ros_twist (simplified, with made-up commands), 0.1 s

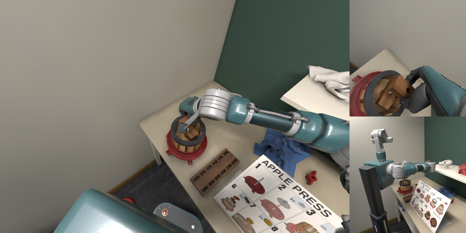R 456 98 229, 17 -11 -98, 50 86 -1, 34, tips 15 21 124, 24 70 125, 6 70 125, -10 43 56, -22 42 51. Base. Camera 122 26 691, 55 23 -80, 39 -92 0

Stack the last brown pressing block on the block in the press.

twist: {linear: {x: 0.001, y: 0.005, z: -0.031}, angular: {x: 0.00, y: 0.00, z: 0.00}}
gripper: {position: 0.019}
thumb: {thumb_x: 0.000, thumb_y: 0.000, thumb_z: 0.000}
index: {index_x: 0.000, index_y: 0.000, index_z: 0.000}
middle: {middle_x: 0.000, middle_y: 0.000, middle_z: 0.000}
ring: {ring_x: 0.000, ring_y: 0.000, ring_z: 0.000}
little: {little_x: 0.000, little_y: 0.000, little_z: 0.000}
cmd_vel: {linear: {x: 0.000, y: 0.000}, angular: {z: 0.00}}
